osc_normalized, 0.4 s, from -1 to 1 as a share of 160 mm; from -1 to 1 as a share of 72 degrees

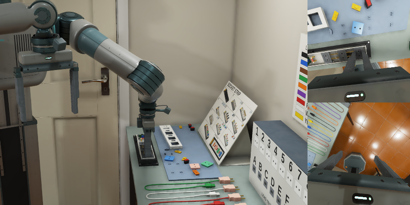R 626 -15 434, 0 0 -100, 0 -100 0, 128. L 201 518 38, 0 0 -100, 92 -39 0, 24. Base. Camera 1716 -318 803, -83 47 -30, 49 87 1

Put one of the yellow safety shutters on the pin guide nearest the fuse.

[0.000, 0.000, 0.000, 0.000, 0.000, 0.000, -1.00, -0.006, 0.155, 0.127, -0.001, 0.001, -0.061, 0.63, 0.000, 0.000, 0.000]
